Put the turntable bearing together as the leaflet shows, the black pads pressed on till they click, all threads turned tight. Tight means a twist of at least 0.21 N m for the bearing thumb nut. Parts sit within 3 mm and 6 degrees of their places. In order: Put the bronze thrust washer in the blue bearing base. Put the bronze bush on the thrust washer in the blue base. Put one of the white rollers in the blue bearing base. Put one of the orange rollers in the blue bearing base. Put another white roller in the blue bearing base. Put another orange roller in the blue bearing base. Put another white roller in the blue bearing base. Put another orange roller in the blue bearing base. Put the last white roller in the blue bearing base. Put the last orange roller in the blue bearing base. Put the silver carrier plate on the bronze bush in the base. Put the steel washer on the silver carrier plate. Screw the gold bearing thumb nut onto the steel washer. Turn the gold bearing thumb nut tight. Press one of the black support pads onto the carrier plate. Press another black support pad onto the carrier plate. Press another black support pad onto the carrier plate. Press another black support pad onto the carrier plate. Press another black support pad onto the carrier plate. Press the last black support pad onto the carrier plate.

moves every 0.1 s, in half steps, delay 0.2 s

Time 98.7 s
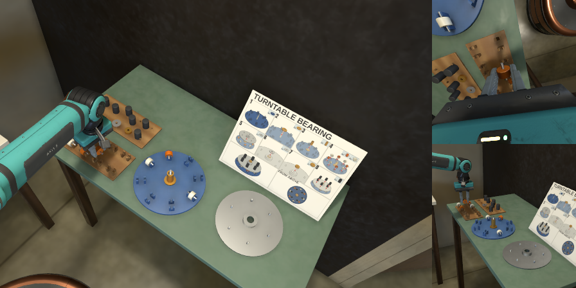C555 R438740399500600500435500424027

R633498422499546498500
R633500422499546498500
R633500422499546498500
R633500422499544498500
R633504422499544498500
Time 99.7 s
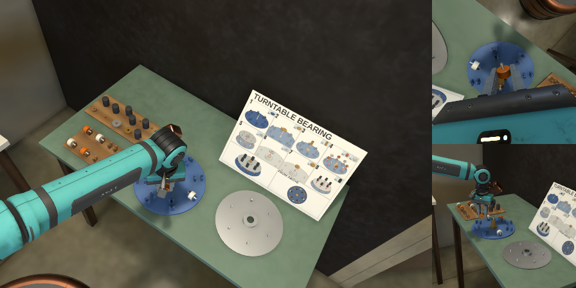C555 R496741366499600501401499483027

R503556497
R501530498
hold
R498502499
hold
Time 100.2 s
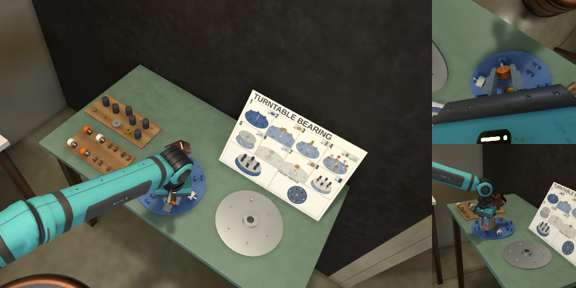C555 R500754364500600500401500488027

hold
hold
hold
hold
R498498499
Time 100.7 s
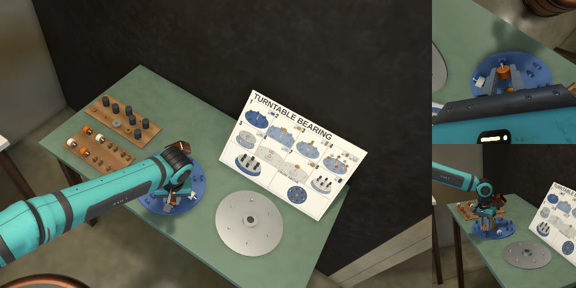C555 R499755364500600500401500488027

hold
hold
hold
hold
hold
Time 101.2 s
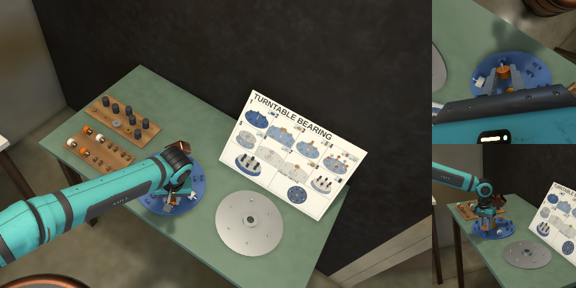C555 R499755364500600500401500488027

hold
hold
R498500501
R499504502
R499506502
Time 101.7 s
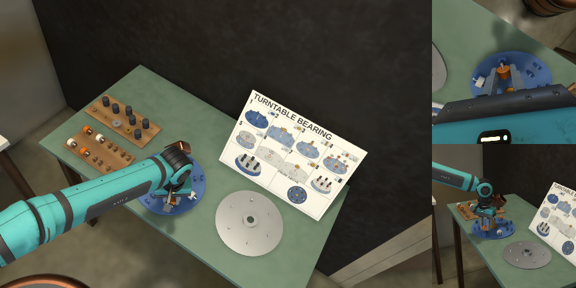C555 R499755364500600500401500488027

R500508500
R500510500
R498510499
R498510499
R498510499
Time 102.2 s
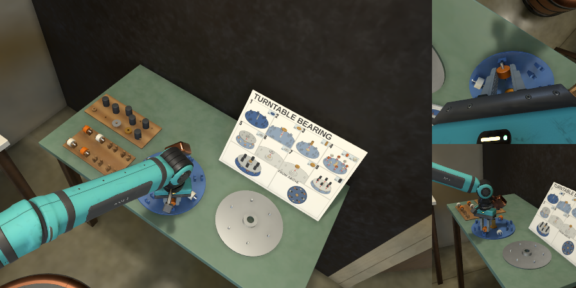C555 R500757365500600500401500488027

R498510499
R500510500
R498508499
R498510499
R498508499
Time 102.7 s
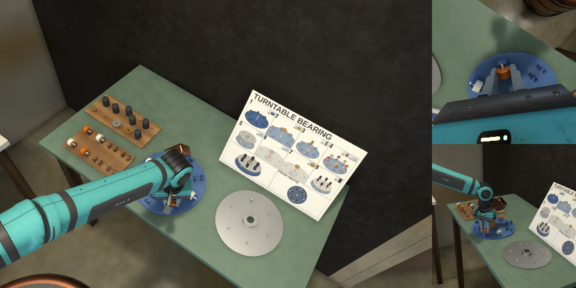C555 R500760365500600500401500488027

hold
hold
hold
R498498499500500500516
hold
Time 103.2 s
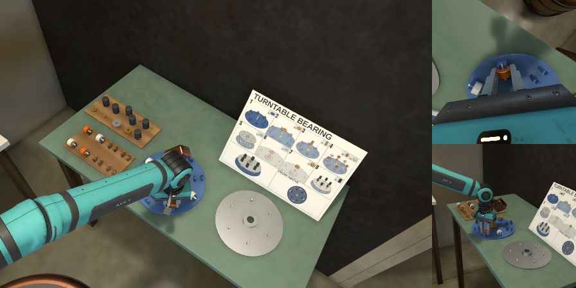C555 R500762365500600500401500488027

hold
hold
hold
hold
R499486498
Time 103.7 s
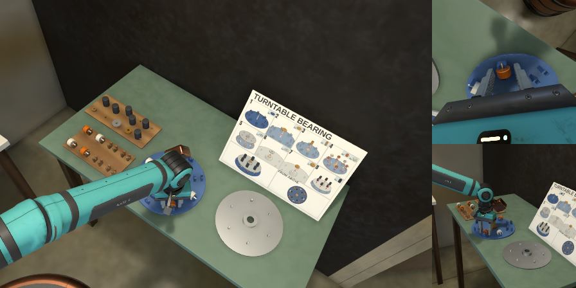C555 R500762365500600500401500488043

R499470498
R499440498
R495414503500498500500
R476396520500488500500
R453396541500478500500
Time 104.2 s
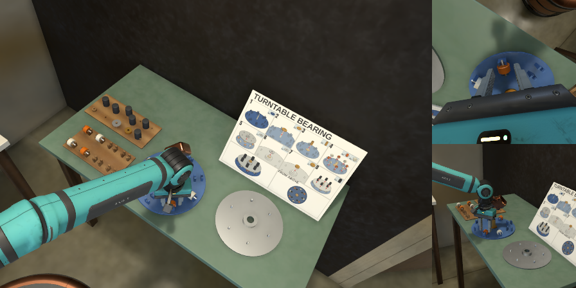C555 R500755365500600500401500488043

R423424565500468500500
R403460584500464500500
R389486597500460500500
R386498600502458501500
R384498600501458502500
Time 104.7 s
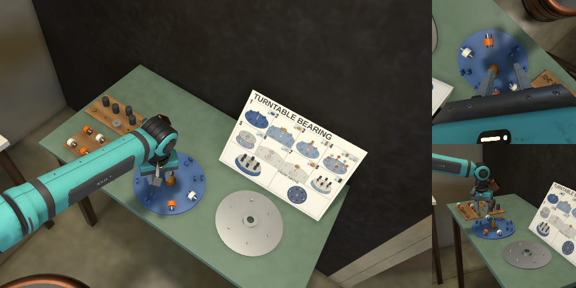C555 R486738377501600500405501468043

R386500598501458502500
R386500600499460502500
R386500600502460501500
R386500600501458502500
R386500600501458502500
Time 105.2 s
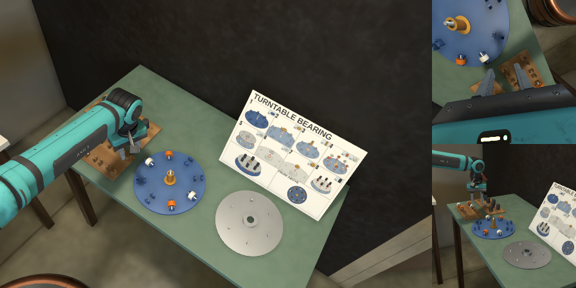C555 R463738398501600500419500442043

R386506598501460502500
R391516596502466501500
R414540573502476501500
R442560550501486502500
R470562525
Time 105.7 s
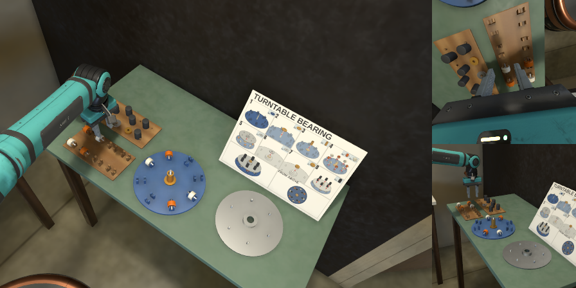C555 R435740423501600500442500418043

R489546509
R498524501
R501510498
hold
hold
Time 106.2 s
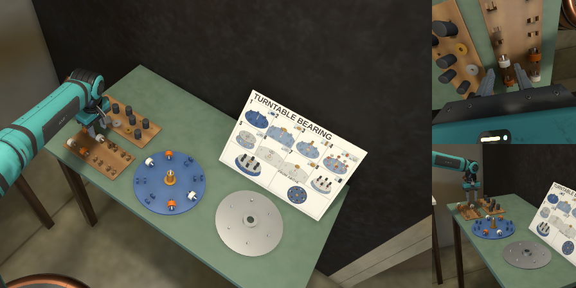C555 R430751428500600500446500416043

hold
hold
hold
R501496496
hold
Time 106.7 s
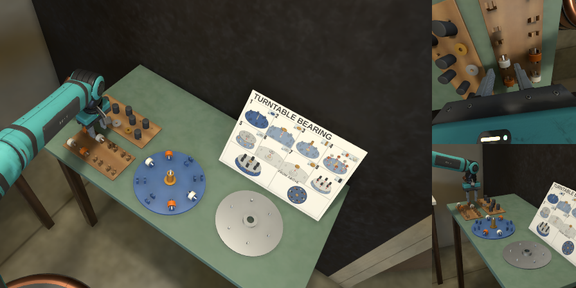C555 R430751428500600500446500416043

hold
hold
R501498498
hold
hold
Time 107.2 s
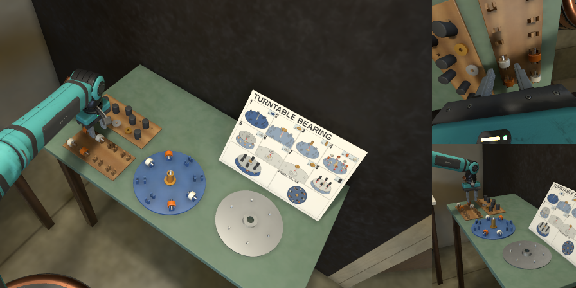C555 R430751428500600500446500416043

R501504496
R499512496
R499526496
R499536498501502498500
R499540498
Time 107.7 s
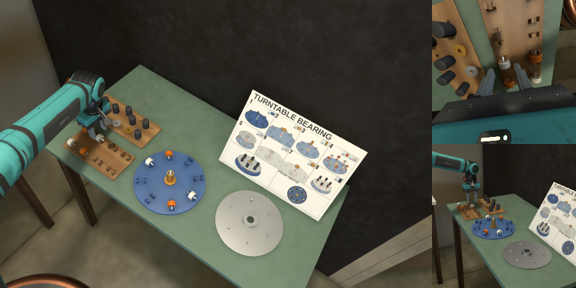C555 R430752427500600500446500416043

R499536498
R501526498
R501518496
R501510498
R501502498
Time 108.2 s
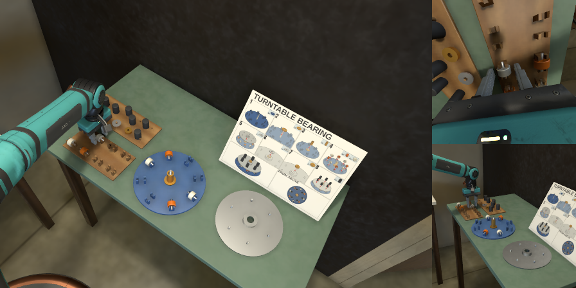C555 R430761427500600500445500417043

hold
R501496498500500500460
R501496498500500500460
R501498498500500500465
R501498498
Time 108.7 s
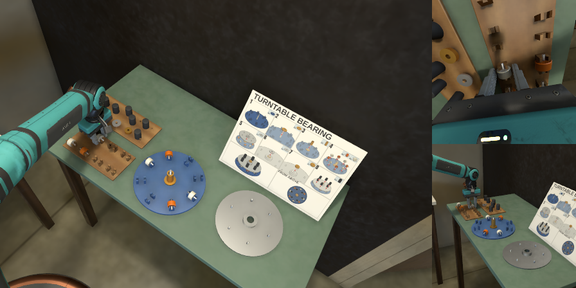C555 R430762427500600500445500417028

hold
hold
hold
hold
hold
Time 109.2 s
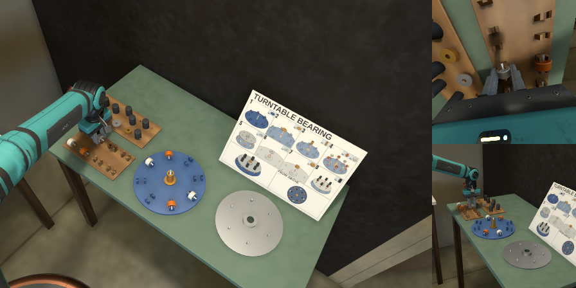C555 R430762427500600500445500417027

R501484498
R501466498
R501434498502502501500
R504408493500510500500
R520390474500530500500
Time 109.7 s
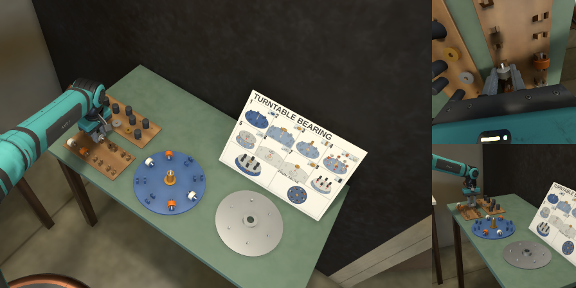C555 R430759427500600500445500417027

R542392450500552500500
R571422420500572500500
R590458399500582500500
R599486387500586500500
R602496384500586500500
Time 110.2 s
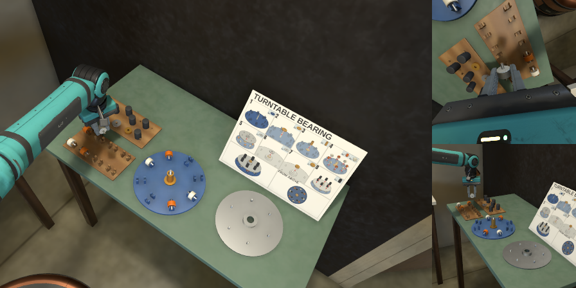C555 R438738418500600500419500441027

R602498384498586499500
R604500384498586499500
R604502384499586498500
R602502384499586498500
R599518387499584498500
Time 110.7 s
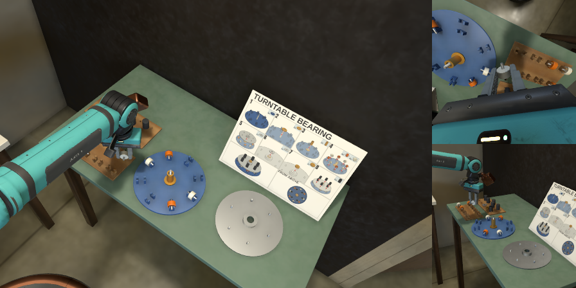C555 R461737392499600501400499505027

R590536397499578498500
R565568427499556498500
R535586458499534498500
R513580485
R504556495498504499500
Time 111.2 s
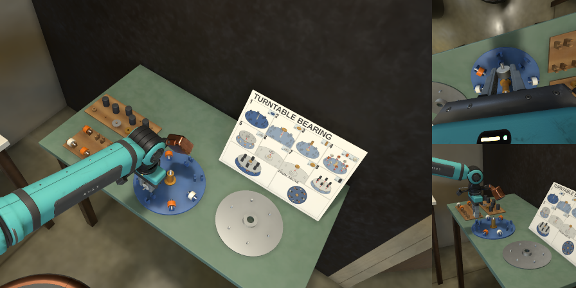C555 R480745371499600501419499559027

R499528498
hold
hold
hold
hold
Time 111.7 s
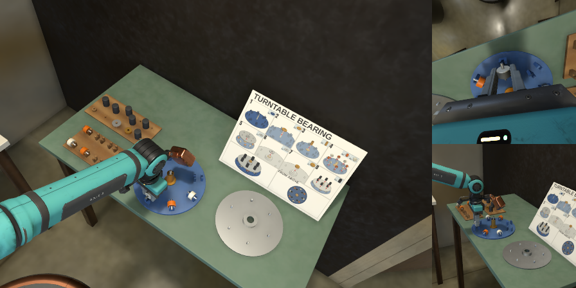C555 R481755369500600500422500562027

hold
R498498499
hold
R498498501
hold
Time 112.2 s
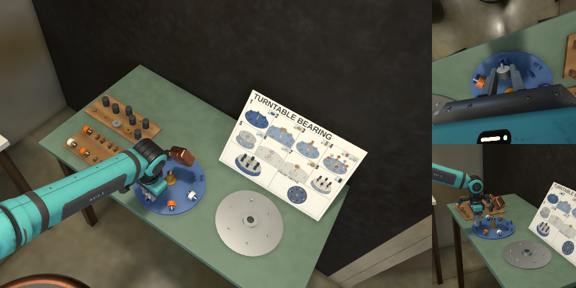C555 R481755369500600500421500562027

hold
hold
R499498498
hold
hold
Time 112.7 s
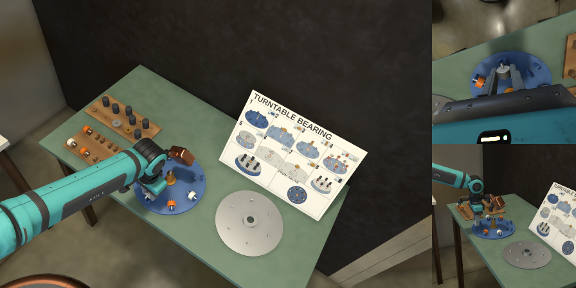C555 R481755370500600500421500562027

hold
hold
R500500500
R502504501
R502508499
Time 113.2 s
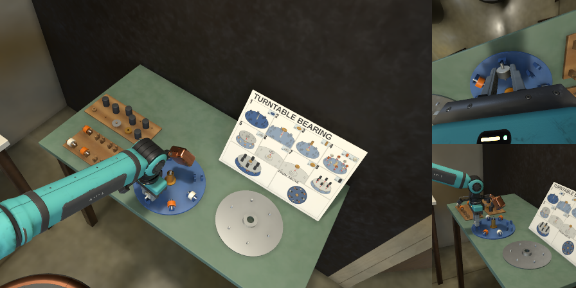C555 R481755370500600500421500562027

R501510498
R499508498
R498508499
R498508499
R500510500
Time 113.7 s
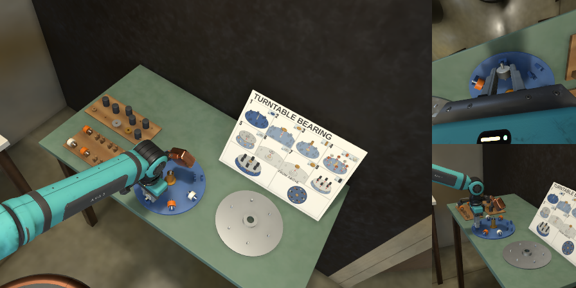C555 R481758370500600500421500562027

R500510500
R498510499
R499510498
R499510498
R499508498
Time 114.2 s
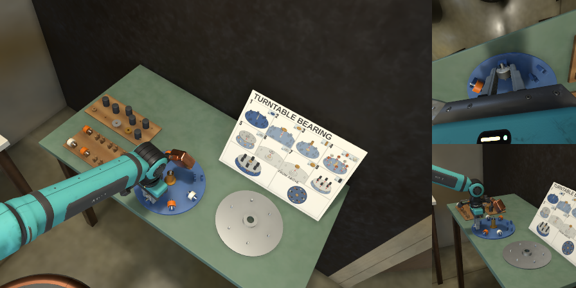C555 R481760370500600500421500562027

hold
hold
hold
R500498500500502500516
hold
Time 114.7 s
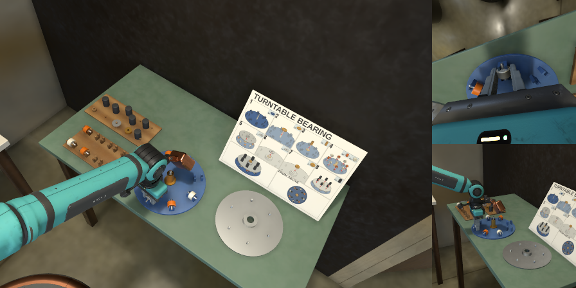C555 R481762370500600500421500562027

hold
hold
hold
hold
R499488498
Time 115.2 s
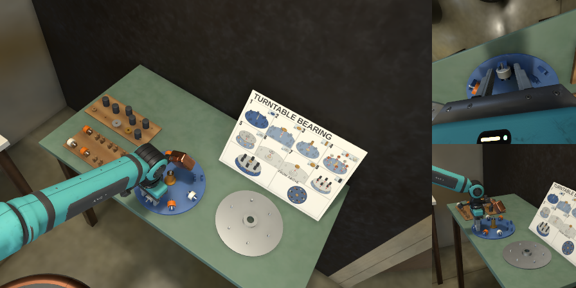C555 R481762370500600500422500563043

R499472498
R499444498
R496420501500506500500
R480398513501522498500
R455396527500544500500
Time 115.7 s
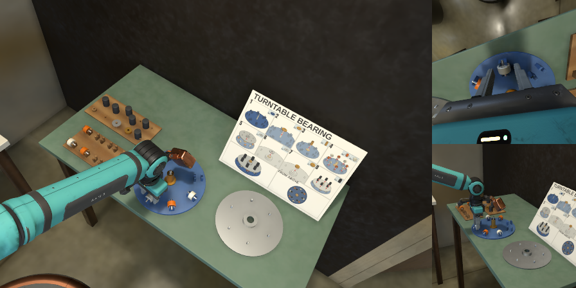C555 R481756370500600500422500563043

R424420549500562500500
R400454567500574500500
R384484577500578500500
R379496580499580502500
R377500579499580502500
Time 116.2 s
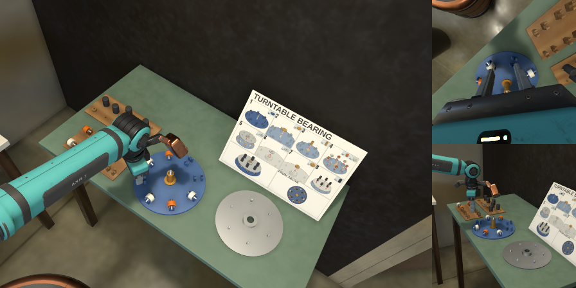C555 R467739379501600500454500589043

R377500579501580502500
R377498579502580501500
R377500579501580502500
R380508578499576502500
R387520574499568502500
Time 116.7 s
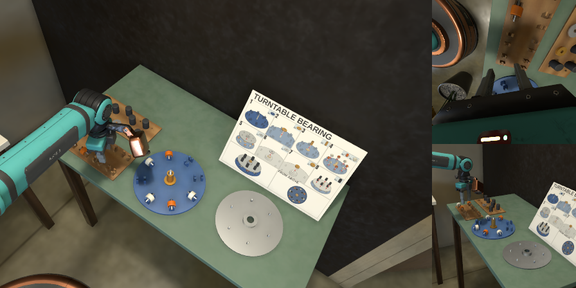C555 R440738398501600500516499599043

R413542558501548502500
R441560537501526502500
R472560517501510502500
R488544505
R498524499
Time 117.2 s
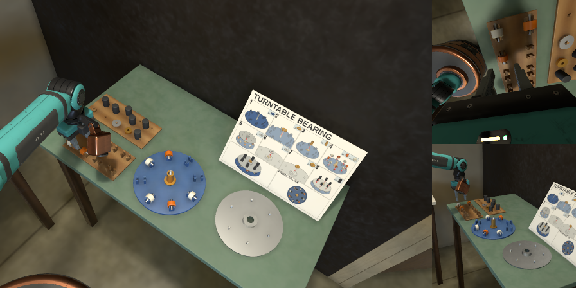C555 R420747411501600500554500584043

hold
hold
hold
hold
hold
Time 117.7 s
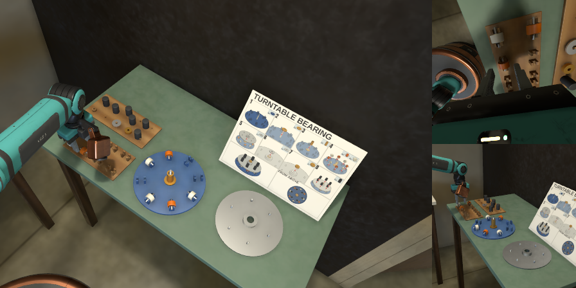C555 R419751412500600500554500584043

R501496496
hold
hold
hold
hold
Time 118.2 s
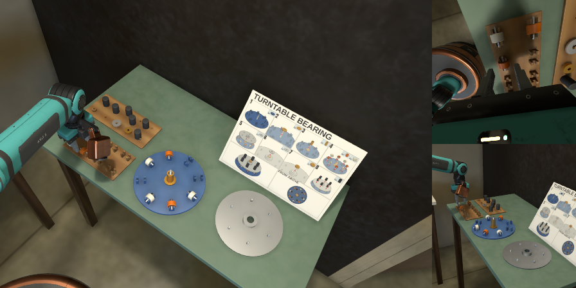C555 R419751412500600500554500584043

hold
hold
R502504499
R503512497
R503526497
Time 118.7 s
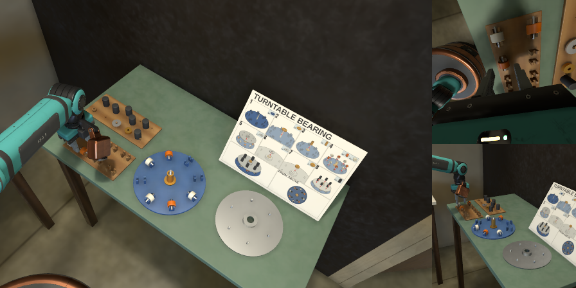C555 R419751412500600500554500584043

R501536496500502500500
R501540498
R501536498
R501526498
R501518498
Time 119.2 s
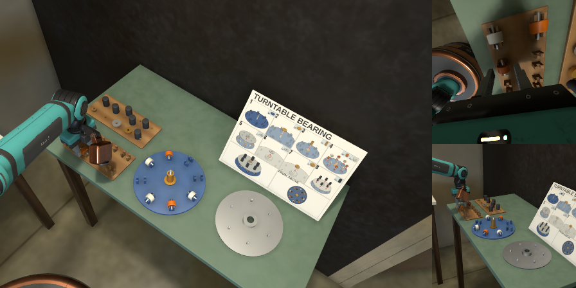C555 R420758412500600500555500584043

R501510498
hold
hold
R499496498500500500460
R499496498500500500460
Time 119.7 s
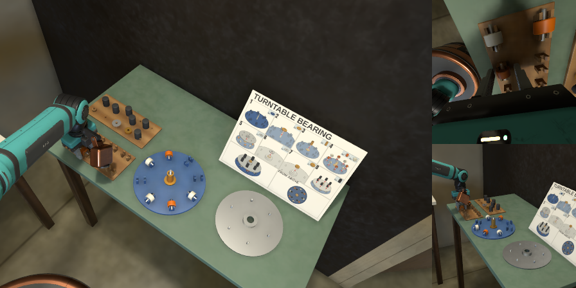C555 R420762412500600500555500584043

R501496498500500500460
R502498499500500500473
hold
hold
R501484498
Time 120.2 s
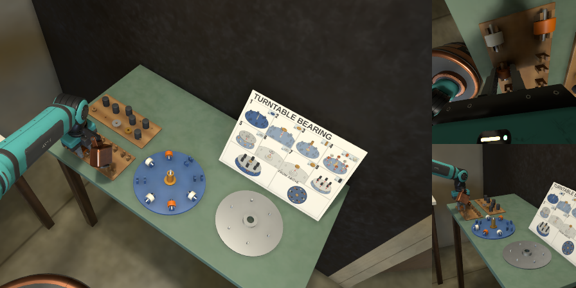C555 R419762412500600500555500584027

R501468498
R501438498
R503414497502496501500
R522394488500484500500
R546390476500472500500
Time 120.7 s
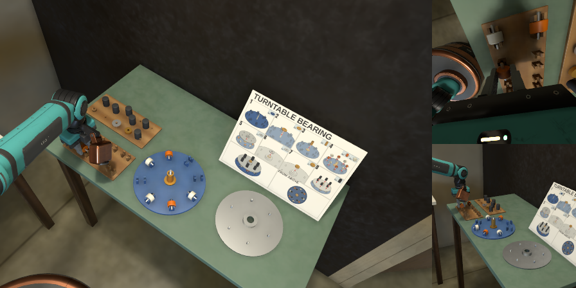C555 R420755412500600500555500584027

R583416459500464500500
R609454446500460500500
R627482437500458500500
R631494434501456498500
R633498434501456498500
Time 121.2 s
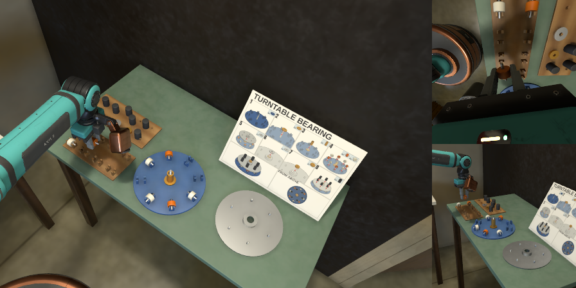C555 R435738404499600500533500594027

R633504434501456496500
R627522437501458498500
R614544443499462498500
R578570460499472498500
R543584479499482496500
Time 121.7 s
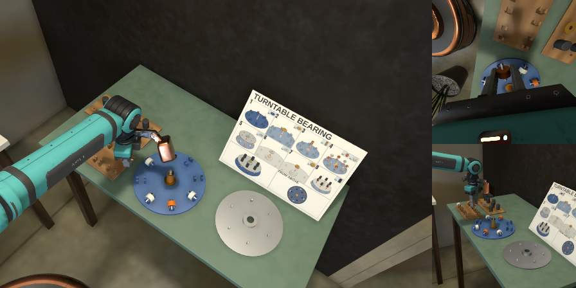C555 R464739390499600501499499600027

R513574491
R503552497
R499526498
hold
hold
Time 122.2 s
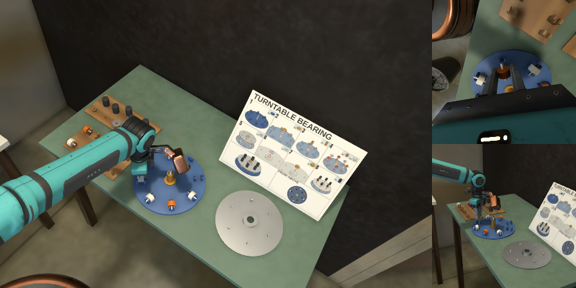C555 R472754386500600500488500599027

hold
hold
hold
hold
R498498499
